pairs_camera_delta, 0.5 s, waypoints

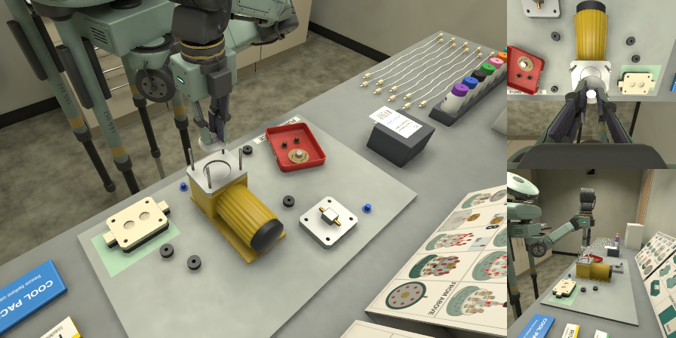R -75 -67 544, -2 68 74, -76 47 -45, 16. Base. Camera 574, 2 -67 -74

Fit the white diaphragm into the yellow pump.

position x=+0 y=+42 z=+48 rotation rx=+0.4 ry=-0.1 rz=+0.1 grip=-6 | base forward=+0 left=+0 turn_left=+0.0
